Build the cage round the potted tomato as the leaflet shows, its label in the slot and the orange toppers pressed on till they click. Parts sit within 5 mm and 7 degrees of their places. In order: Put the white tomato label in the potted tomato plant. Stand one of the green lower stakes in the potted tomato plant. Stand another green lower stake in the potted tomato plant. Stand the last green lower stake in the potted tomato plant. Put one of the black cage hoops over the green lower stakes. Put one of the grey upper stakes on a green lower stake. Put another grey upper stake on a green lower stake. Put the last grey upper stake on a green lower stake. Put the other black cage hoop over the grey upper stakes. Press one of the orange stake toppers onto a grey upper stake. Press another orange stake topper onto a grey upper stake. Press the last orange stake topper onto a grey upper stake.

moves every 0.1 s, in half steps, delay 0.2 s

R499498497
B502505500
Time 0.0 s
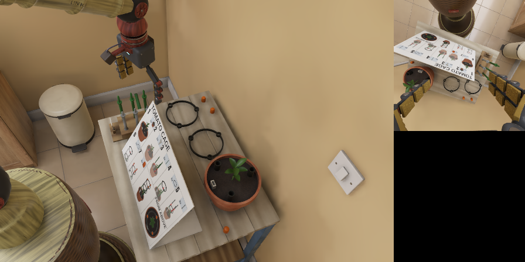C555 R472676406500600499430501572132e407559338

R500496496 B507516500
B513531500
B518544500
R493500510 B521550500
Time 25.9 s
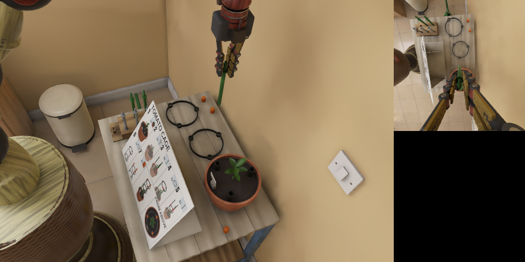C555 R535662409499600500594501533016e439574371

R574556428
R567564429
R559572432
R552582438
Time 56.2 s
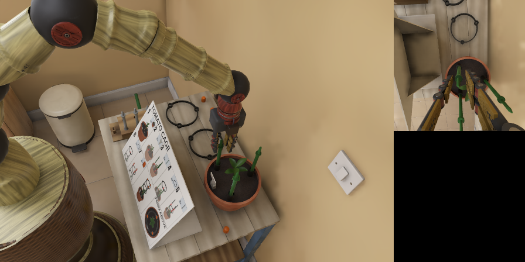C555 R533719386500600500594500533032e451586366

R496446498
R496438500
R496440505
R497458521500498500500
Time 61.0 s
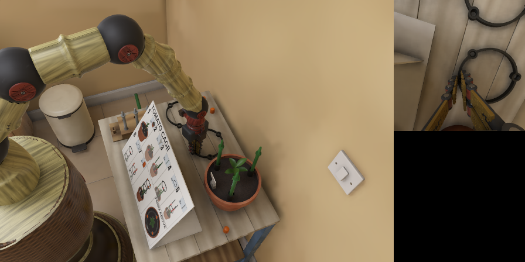C555 R513780420501600500576500565008e463620393

R499388497502504501500
R498382495499506502500
R501380494499508502500
R501380492499510502500
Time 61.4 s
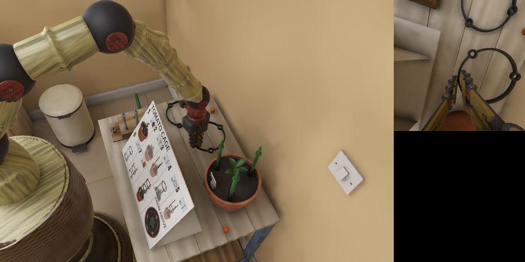C555 R513765420500600501577499564008e459610390

R503380488499512502500
R503380484499512502500
R504378480499512502500
R504382476499512502500
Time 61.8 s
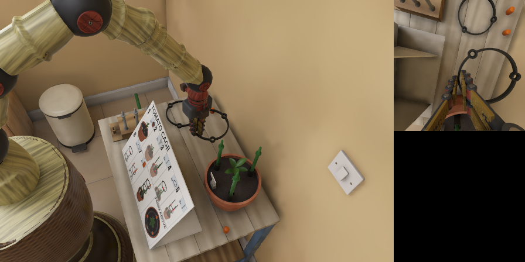C555 R513742418500600501581499558008e450594385

R509382471498512499500
R510386463498512499500
R514388454499512502500
R519396443499512502500
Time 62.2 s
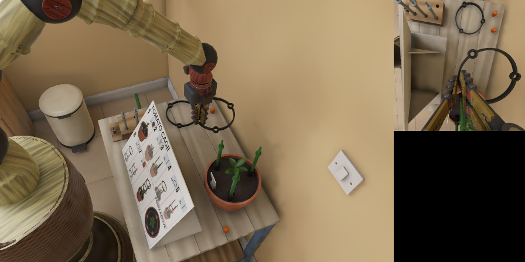C555 R515716413501600500586499550008e438580376

R525408428499512502500
R527424414499512502500
R530446402500512500500
R532468394498512499500
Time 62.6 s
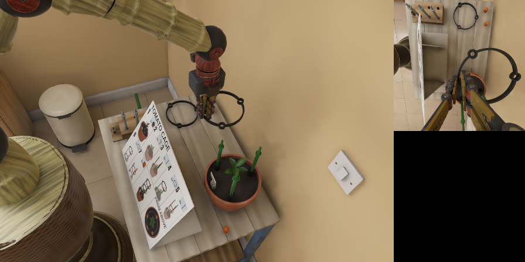C555 R519697400500600501590500543008e434573367

R535494391498510499500
R535512393498508499500
R530530408498506499500
R521538428
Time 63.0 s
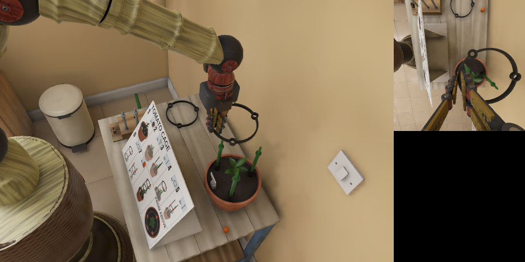C555 R527692379500600501593500536008e436574359

R510536458
R504526482
R498512495
hold
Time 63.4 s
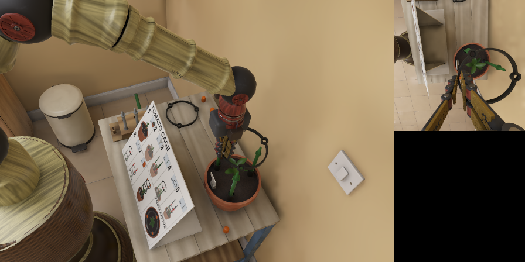C555 R531700367500600501594500534008e441577356

hold
R498496499
hold
R497498503
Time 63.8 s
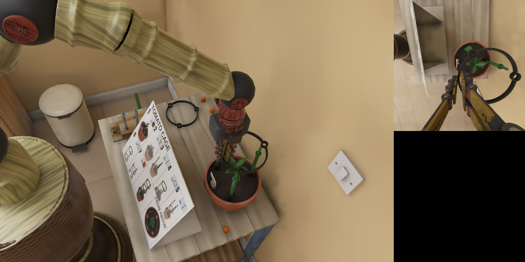C555 R531701366500600500594500534008e441577356

R493500510500502500500
R492508514
R492518514500502500500
R493526510500502500500
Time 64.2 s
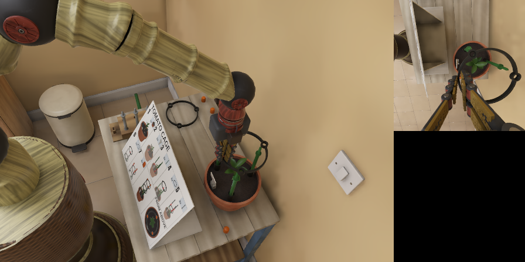C555 R531702367500600500594500533008e441577357

R495524506
R495524502
R496528500
R496532498
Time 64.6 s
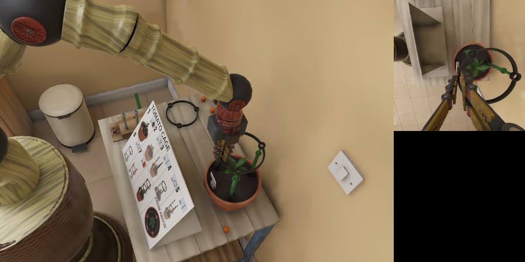C555 R530707369500600500595500532008e443579357

R498530499
R498524499
R496516500
R496508500
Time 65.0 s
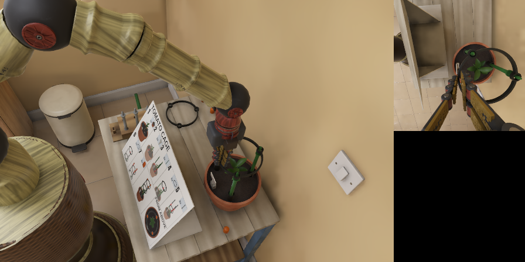C555 R530714369499600500595501532008e446582358

R497502501
hold
hold
hold
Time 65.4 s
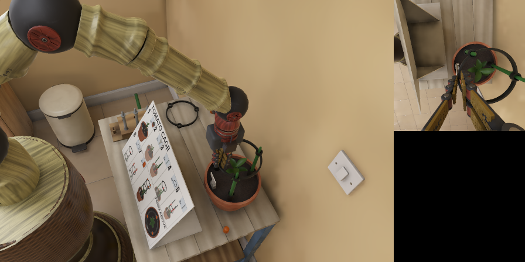C555 R530716369500600500595500532008e447582358

hold
R496498500500500500526
hold
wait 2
R498496499
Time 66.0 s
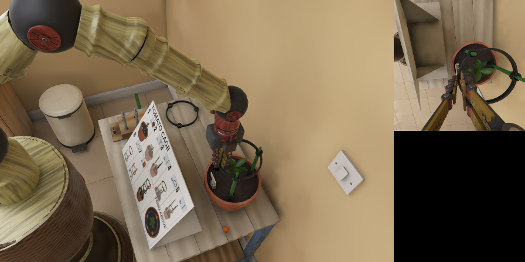C555 R530716369500600500595500532009e447582358

hold
hold
hold
R497494501
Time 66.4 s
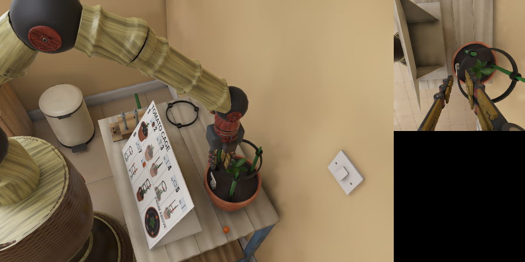C555 R530716369500600500595500532034e447582358

R496482500
R493470501
R474458510
R450454524
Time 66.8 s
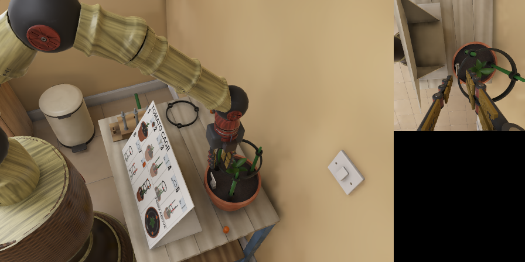C555 R530714369500600500595500532034e446581358

R423458540
R406466550
R397478559
R398486562
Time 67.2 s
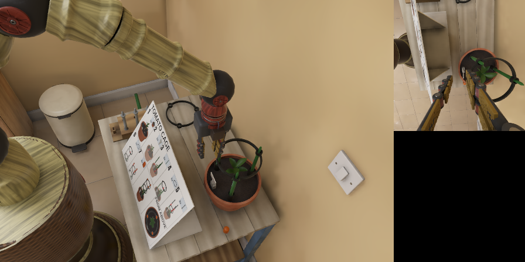C555 R516706376501600500595500532034e433573360

R399496565
R400502567
R400508572
R404512573
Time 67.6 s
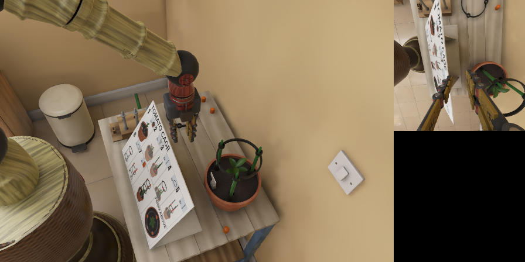C555 R496705389501600499595499532034e420568363

R406518574
R408524575
R409528576
R414532576e491504535
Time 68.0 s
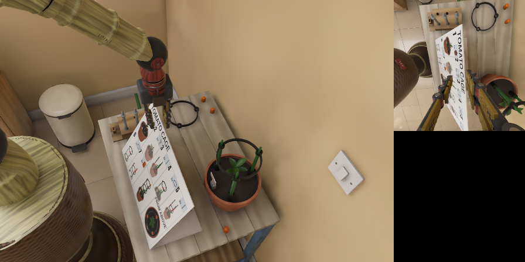C555 R478709404501600499595500532034e411567367

R418538577e497508542
R422542577e502514549
R424550578e504522554
R427556575e508526561
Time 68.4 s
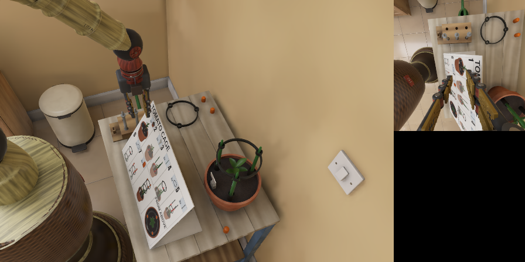C555 R461716420501600499595500532034e409568374

R432564575e514532567
R440570572e518538578
R451580561
R464588547
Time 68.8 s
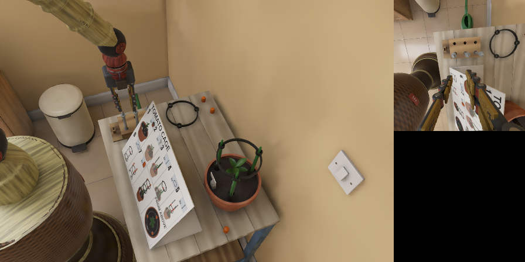C555 R447729435501600498595500532034e410574388

R480590526
R493580510
R499560497
R501538498
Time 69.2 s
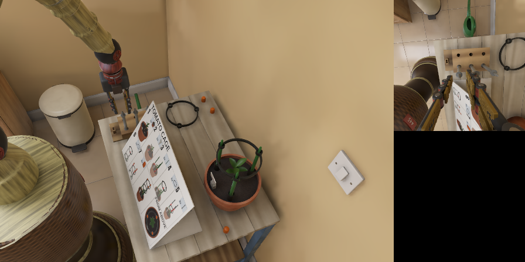C555 R442747441500600498595500532034e415584401

R499518497
hold
hold
hold
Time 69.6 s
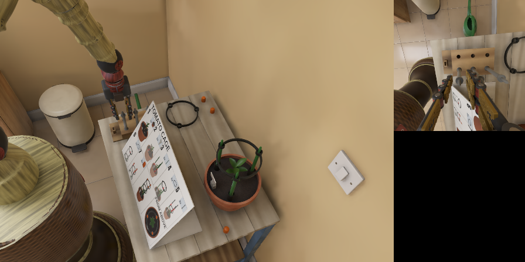C555 R442752441500600499595500532034e417588404

hold
hold
R503498497
hold
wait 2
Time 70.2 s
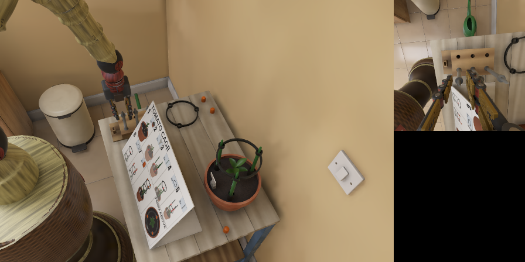C555 R443752441500600500595500532034e418588404

R499496497502502501466
R497496497
hold
hold
hold
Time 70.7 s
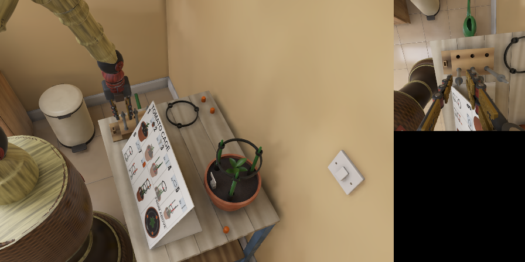C555 R442752441500600500595500532034e417588404

hold
hold
hold
hold
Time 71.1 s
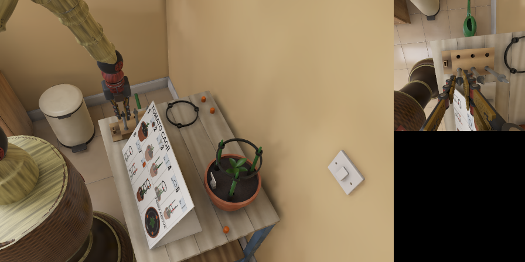C555 R442752441500600500595500532017e417588404

hold
hold
R500494496
R500484496
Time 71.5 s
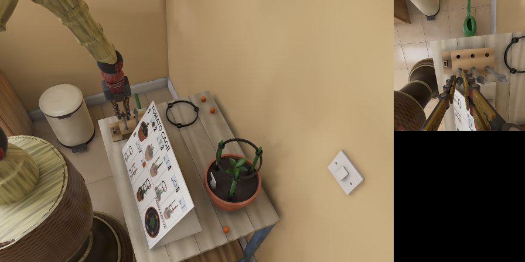C555 R442752441500600500595500532016e417588404

R501468498
R501448498
R500432496
R506414487
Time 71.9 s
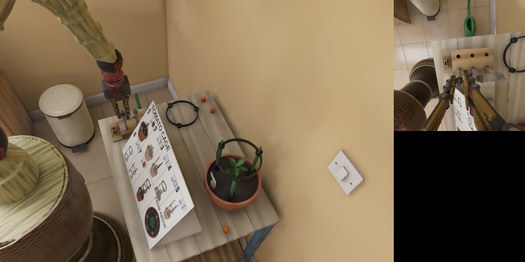C555 R442750441500600500595500532016e416586402

R515400476
R526394466
R533396456
R542400449
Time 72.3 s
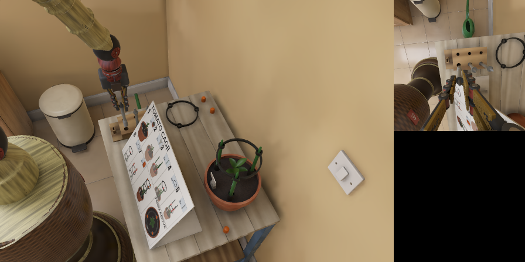C555 R444731438500600501595499532016e409573388

R548404447
R553408445
R556410442
R560414439
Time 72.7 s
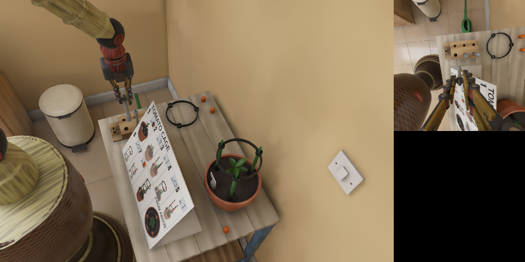C555 R453712429500600501595500532016e403565373

R564418439
R569422439
R574426441
R577430440
